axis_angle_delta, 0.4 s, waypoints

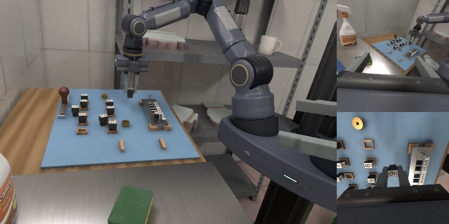R 334 -506 90, 0 -1 -100, -94 35 0, 23. L 419 97 262, 22 -96 -18, -96 -25 15, 110. Base. Camera 813 219 416, -62 -66 -42, -76 64 12

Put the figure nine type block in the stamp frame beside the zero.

right position: -2.3 8.4 -0.5; rotation: 0.07 0.05 -1.00 3.4; gripper: 1.8
left position: 0.0 0.0 0.0; rotation: -0.24 -0.75 0.62 0.1
base: 0.0 0.0 0.0
